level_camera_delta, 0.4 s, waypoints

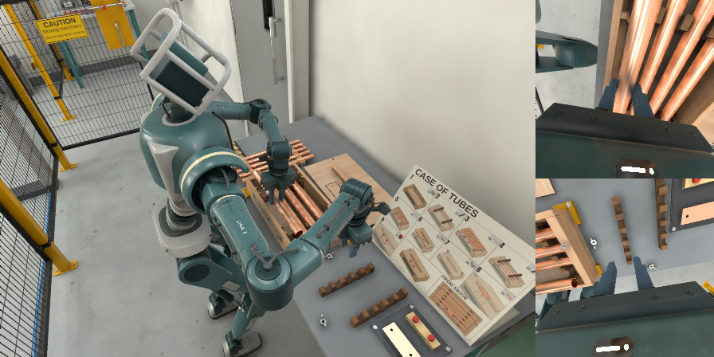R 162 757 554, -1 100 -1, 43 0 -90, 31. L -37 828 831, -12 99 -6, 90 14 42, 27. Base. Camera 941, -5 66 75, 100 8 0

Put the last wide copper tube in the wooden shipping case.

R500500500 L501516498500500500490 B500500500
